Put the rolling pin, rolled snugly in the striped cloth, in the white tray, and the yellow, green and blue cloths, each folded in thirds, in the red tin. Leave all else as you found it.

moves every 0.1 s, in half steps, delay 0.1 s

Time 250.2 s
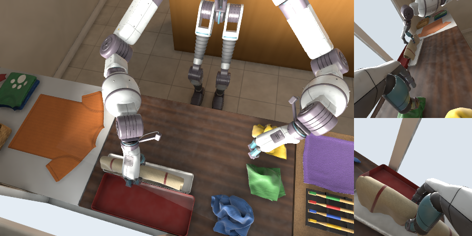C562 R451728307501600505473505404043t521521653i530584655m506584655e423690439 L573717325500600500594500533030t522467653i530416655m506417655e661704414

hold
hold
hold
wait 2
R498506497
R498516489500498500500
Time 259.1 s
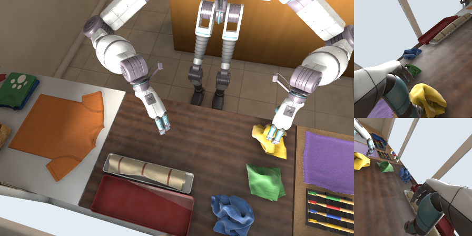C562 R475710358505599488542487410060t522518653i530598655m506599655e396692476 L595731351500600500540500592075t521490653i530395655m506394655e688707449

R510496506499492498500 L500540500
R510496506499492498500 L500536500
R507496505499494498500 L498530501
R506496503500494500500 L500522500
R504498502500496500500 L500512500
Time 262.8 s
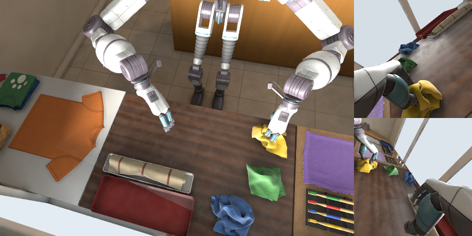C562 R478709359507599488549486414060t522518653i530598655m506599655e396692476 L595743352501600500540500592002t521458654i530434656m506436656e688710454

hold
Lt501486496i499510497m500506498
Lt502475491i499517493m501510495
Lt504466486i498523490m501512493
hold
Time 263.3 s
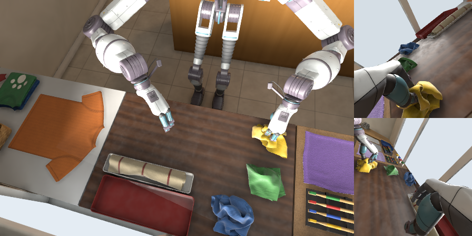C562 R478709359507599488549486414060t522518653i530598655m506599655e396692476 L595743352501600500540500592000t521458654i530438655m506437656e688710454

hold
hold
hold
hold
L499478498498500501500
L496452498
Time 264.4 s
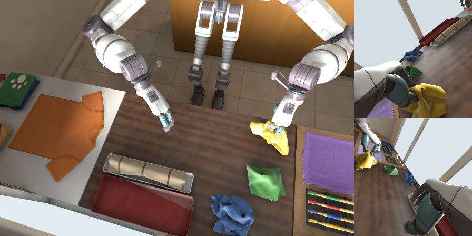C562 R478709359507599488549486414060t522518653i530598655m506599655e396692476 L593724352499600497540503592000t522457654i532438655m505438655e688705449

L486420496495500503500
L481424495495500503500
L475428493495500503500
L468430493495502503500
L462432494493504504500
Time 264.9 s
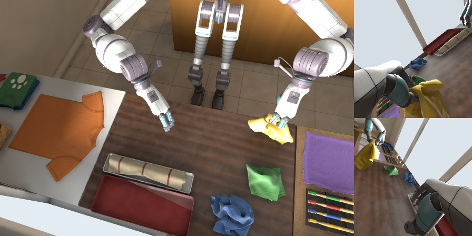C562 R478709359507599488549486414060t522518653i530598655m506599655e396692476 L588703350497600492540509591000t522457654i532438655m505438655e685701438

L455432494491504505500
L453434495491502505500
L449434492490502503500
L448438493492502502500
L447442492493502504500
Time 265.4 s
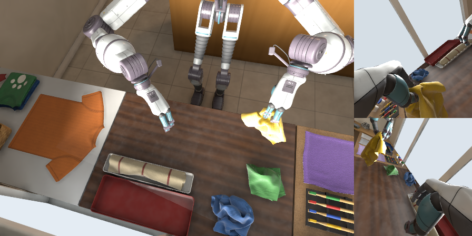C562 R478709359507599488549486414060t522518653i530598655m506599655e396692476 L576686348493599485542517589000t522457654i532438655m505438655e675700424

L445444493491502505500
L441448495491500505500
L436448493490500506500
L429448493490500506500
L423450491489500504500
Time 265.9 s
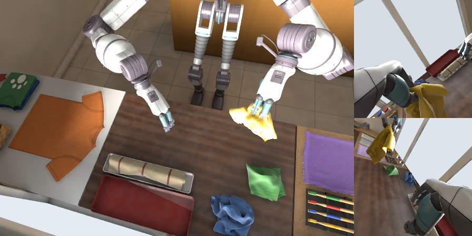C562 R478709359507599488549486414060t522518653i530598655m506599655e396692476 L562674346489597478542524588000t522457654i532438655m505438655e664700413

L423452494489500504500
L427458494490500506500
L440464496491500505500
L454474496493500504500
L476484498
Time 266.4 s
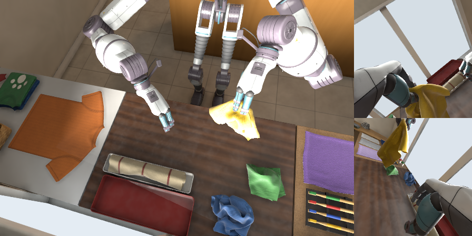C562 R478709359507599488549486414060t522518653i530598655m506599655e396692476 L543662344486594470540533585000t522457654i532438655m505438655e645698399

L491496501
hold
hold
hold
hold
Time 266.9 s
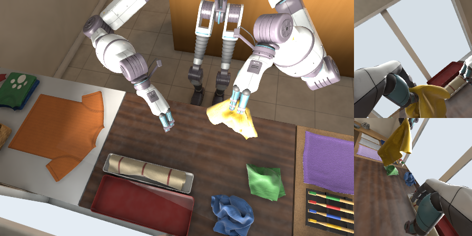C562 R478709359507599488549486414060t522518653i530598655m506599655e396692476 L542662344485594469540534585000t522457654i532438655m505438655e644698399

hold
hold
hold
hold
hold
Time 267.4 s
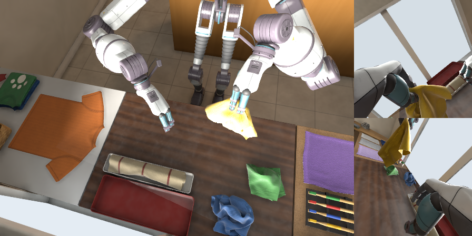C562 R478709359507599488549486414060t522518653i530598655m506599655e396692476 L542662344485594469540534585000t522457654i532438655m505438655e644698399

hold
hold
hold
hold
hold
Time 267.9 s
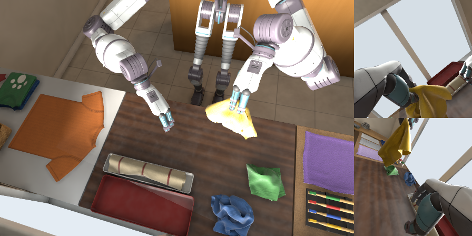C562 R478709359507599488549486414060t522518653i530598655m506599655e396692476 L542662344485594469540534585000t522457654i532438655m505438655e644698399

hold
hold
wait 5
R502498499500502493500 L497498499500502500500
R503498498504502486500 L495496499500504500500
R505498497507502480500 L494496497500506500500
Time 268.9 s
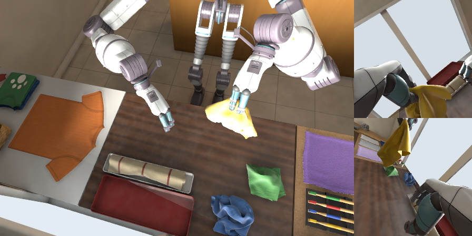C562 R479709359510599488548485414060t522518653i530598655m506599655e396692476 L542661344485594469541534585000t522457654i532438655m505438655e644698399

R507500496508502477500 L494496497500506500500
R507500496508504474500 L494496497500506500500
R506498494508504474500 L492494498500508500500
R507498496509504472500 L490494499500508500500
R508498493508504470500 L490494499500508500500
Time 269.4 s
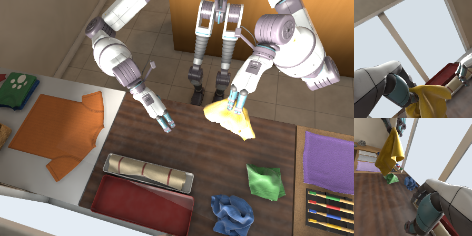C562 R481708358529595495543482411060t522518653i530598655m506599655e397696477 L540660344483594470546534582000t522457654i532438655m505438655e643697398

R508500493510506469500e508518509 L489494497500510500500
R509498492511506466500e508518509 L491494496500510500500
R510498494512506465500 L491494496500510500500
R513502495511504463500 L489494497500510500500
R510500494511504463500 L486492496500510500500
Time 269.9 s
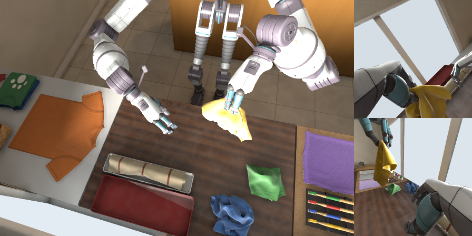C562 R484707357555583501533480408060t522518653i530598655m506599655e399701479 L537659343481594472552534578000t522457654i532438655m505438655e642696398

R510502494511506463500 L486494496500510500500
R510500494511506463500 L488494495500510500500
R515502494512506461500 L488492495501510502500
R515502494512506461500 L488490495501510502500
R515504494512506461500 L488492495500512500500
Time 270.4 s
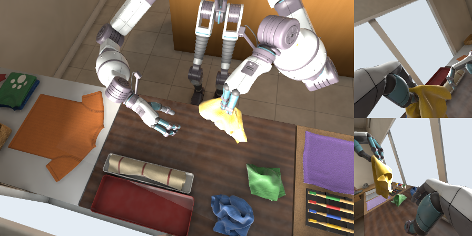C562 R488706356579561506522480405060t522518653i530598655m506599655e404710481 L534657342478594474559534573000t522457654i532438655m505438655e640695396

R513502495512506461500 L488492495498512501500
R513502495513506462500 L489494497498510501500
R514504496511504463500 L489494497500510500500
R514502496511504463500 L489492497500510500500
R516504495511506463500 L488492495500510500500
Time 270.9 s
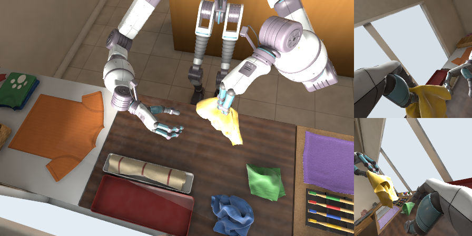C562 R492705355595532507512485402060t522518653i530598655m506599655e412721484 L531655341476594476566534567000t522457654i532438655m505438655e639695395

R516502495511506466500e535540512 L489494497500510500500
R517504497511504466500e535538512 L489494497500510500500
R514502496510504469500 L491494496500508500500
R514504496510504469500 L491492496500508500500
R514504496509504472500 L492494498500508500500
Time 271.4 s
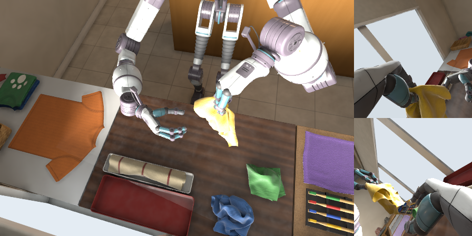C562 R496705354600503504505491400060t522518653i530598655m506599655e421731487 L528653341474594477571534562000t522457654i532438655m505438655e637693393

R512502497508504474500 L492496498500508500500
R511500498508504477500 L494496497500506500500
R511502498506504478500 L494496497501504502500
R511504498507502480500 L495496499500504500500
R508502498504502484500 L495496499500504500500
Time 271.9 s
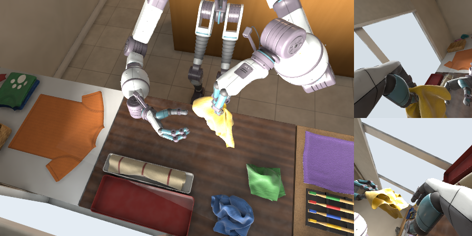C562 R499704353598481501500497400060t522518653i530598655m506599655e431739489 L526652340473594479574534558000t522457654i532438655m505438655e635693392

R506500499505502488500 L495496499500504500500
R504500500502502492500
hold
R500500500500500500500
R500500500
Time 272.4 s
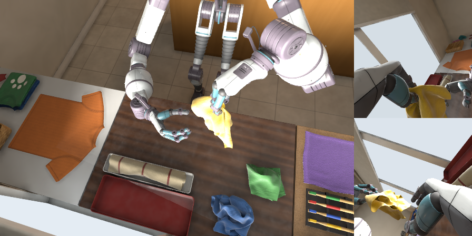C562 R500704352596474499499500400060t522518653i530598655m506599655e435742490 L525652340473594480575534556000t522457654i532438655m505438655e634692392

hold
hold
hold
hold
hold
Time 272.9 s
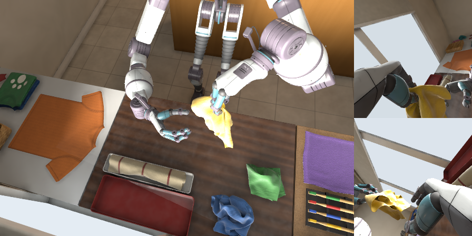C562 R500704353597474499499500400060t522518653i530598655m506599655e435742490 L525652340473594480575534556000t522457654i532438655m505438655e634692392

hold
R511498498500498500500t500501500i500498500m500498500
R520494495t500505500i500495500m500495500
R531490494500496500500t500508499i500495499m500497499
R533490493500496500500t500501500i500498500
R537490492500494500500t500499500i500499500m500499500
R537490492t500509499i500493499m500495499
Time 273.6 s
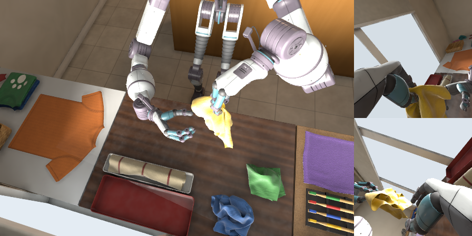C562 R506702351597474502502500400051t522523653i530594655m506595654e437742486 L525652340473594480575534556000t522457654i532438655m505438655e634692392

R537488492500496500500t499500500i500499500m500499500e505494481
R538490494t500499500e504494484
R537490497m500501501
R539492500i500502500
R539488500
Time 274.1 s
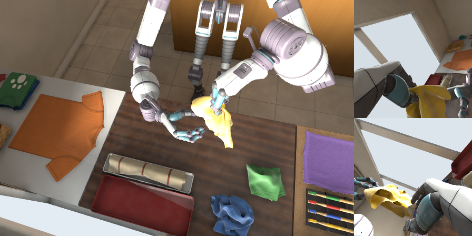C562 R516700350596474504505500400050t522523653i530592655m506593654e439741483 L525652340473594480575534556000t522457654i532438655m505438655e634692392

R538488501
R534492503
R525494504
R513496502
R504498500
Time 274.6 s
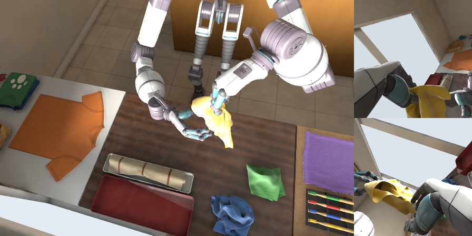C562 R523697351596474504504500400050t522523653i530593655m506593655e441742481 L525652340473594480575534556000t522457654i532438655m505438655e634692392

hold
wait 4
R503500501t500502501i500498500m500497500
Rt500505501i500495500m500495500
R504498500t500505500i500495500m500494500
R504498500t500505500i500495500m500494500
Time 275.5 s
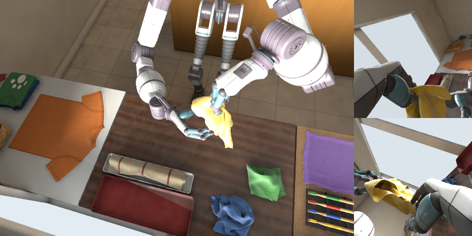C562 R524697351596474504504500400044t522526654i530590655m506589655e441742481 L525652340473594480575534556000t522457654i532438655m505438655e634692392

Rt500505500i500495500m500494500
Ri500495500m500494500
Rt500505500i500495500m500494500
Rt499505500i500495500m500494500
Rt499505500i500495500m500494500
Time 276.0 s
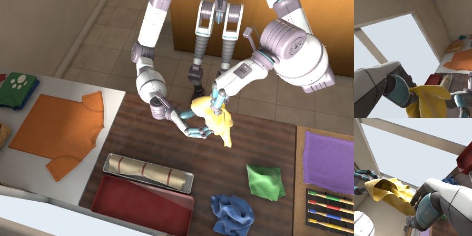C562 R525697351596474504504500400029t522532654i530583655m506580655e441742481 L525652340473594480575534556000t522457654i532438655m505438655e634692392

Rt500505500i500495500m500494500
Rt500505500i500495500m500494500
Rt500506500i500495500m500494500
Rt500506500i500495500m500494500
Rt500506500i500494500m500494500
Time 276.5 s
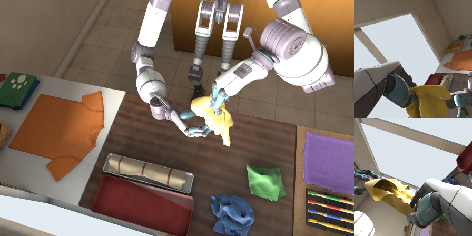C562 R525697351596474504504500400012t521540654i530575655m506571655e441742481 L525652340473594480575534556000t522457654i532438655m505438655e634692392

Rt500506500i500494500m500494500
Rt500506500i500494500m500494500
Rt500506500i500494500m500494500
Rt500506499i500494499m500496499
Rt500507499i500493499
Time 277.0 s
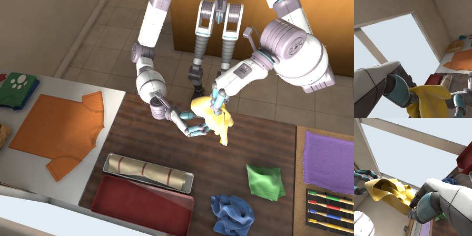C562 R525697351596474504504500400000t522548654i530567655m506562655e441742481 L525652340473594480575534556000t522457654i532438655m505438655e634692392

Rt500509497i500494498m500497498
Rt501520493i499487495m501494497
Rt503531488i499480491m501490495
Rt504535485i499479490
Rm501491495
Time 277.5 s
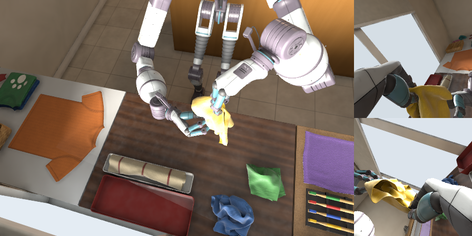C562 R525697351596474504504500400000t521547654i531562655m506559654e441742481 L525652340473594480575534556000t522457654i532438655m505438655e634692392

hold
hold
hold
hold
hold
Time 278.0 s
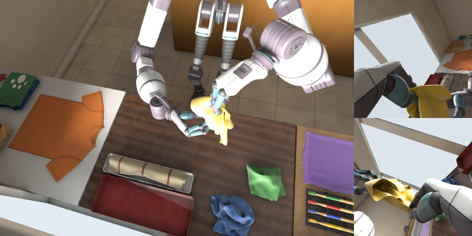C562 R525697351596474504504500400000t519550653i529565655m506560654e441741481 L525652340473594480575534556000t522457654i532438655m505438655e634692392

hold
hold
hold
R494494501501500509500 L504502500
R488486503500502516500 L508502498
